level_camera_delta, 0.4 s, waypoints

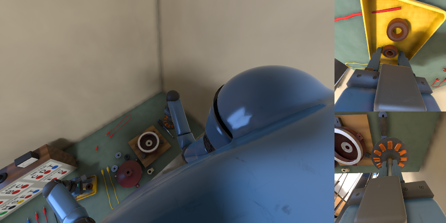R 30 757 462, 0 100 0, 65 0 76, 16. L -499 931 56, 26 96 10, -36 0 93, 49. Base. Camera 951, 0 83 56, 100 0 0

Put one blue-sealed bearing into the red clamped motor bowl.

R500495499500500500492 L508465505501506502500 B500500500
